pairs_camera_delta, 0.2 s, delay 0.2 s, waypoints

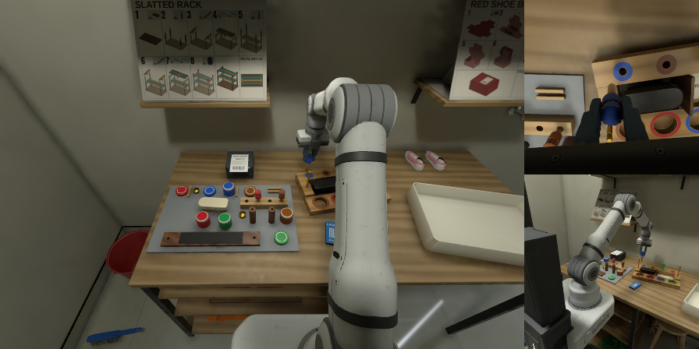R 185 -65 898, -1 72 69, 99 -8 9, 22. Base. Head 0 44. Camera 733, 0 -72 -69

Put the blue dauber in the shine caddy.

position x=+16 y=+4 z=+23 rotation rx=+0.1 ry=+2.8 rz=+1.9 grip=-10 | base forward=+1 left=+0 turn_left=+0.0
